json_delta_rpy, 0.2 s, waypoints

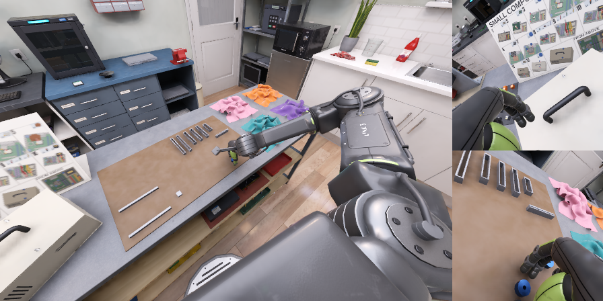R 466 -273 24, 0 0 -100, 96 -28 0, 36, tips 15 21 125, 24 72 125, 6 72 125, -10 40 66, -21 39 60. L 346 469 219, 0 0 -100, -82 -57 0, 39, tips 15 -20 124, 23 -74 126, 6 -74 125, -10 -40 66, -21 -39 60. Base. Head -28 48. Camera 91 -36 572, 59 -31 -74, -47 -88 0

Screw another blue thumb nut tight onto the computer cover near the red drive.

{"right": {"position": {"x": 0.0, "y": 0.0, "z": 0.1}, "rotation": {"roll": 0.2, "pitch": 0.0, "yaw": -0.3}, "thumb": {"thumb_x": -0.1, "thumb_y": 0.1, "thumb_z": 0.0}, "index": {"index_x": 0.3, "index_y": 0.4, "index_z": -0.4}, "middle": {"middle_x": -0.1, "middle_y": -0.4, "middle_z": -0.1}, "ring": {"ring_x": 0.0, "ring_y": -0.1, "ring_z": 0.0}, "little": {"little_x": 0.2, "little_y": 0.0, "little_z": 0.1}}, "left": {"position": {"x": 0.1, "y": 0.1, "z": -0.1}, "rotation": {"roll": 0.0, "pitch": -0.1, "yaw": 0.0}, "thumb": {"thumb_x": 0.1, "thumb_y": 0.2, "thumb_z": 0.0}, "middle": {"middle_x": 0.0, "middle_y": 0.1, "middle_z": 0.0}, "ring": {"ring_x": -0.1, "ring_y": -0.8, "ring_z": -0.6}, "little": {"little_x": 0.4, "little_y": -0.1, "little_z": -0.5}}, "base": {"forward": 0.0, "left": -0.1, "turn_left": 0.0}}
